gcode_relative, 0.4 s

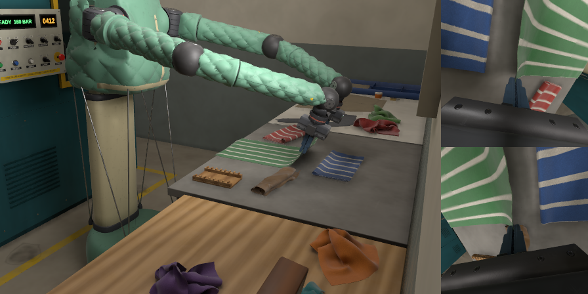R 957 -100 885, -31 -2 -95, 95 6 -31, 2. L 944 137 891, -31 -2 -95, -95 -5 31, 2. Base. Camera 1434 -1548 1393, -47 82 -32, 86 51 2

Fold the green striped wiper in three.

T1 G91 G1 X-26.2 Y-1.2 Z17.9 A0.3 B-5.5 C0.0 S0.0
T2 G91 G1 X-26.5 Y-1.2 Z17.5 A0.7 B-5.5 C-0.1 S2.5
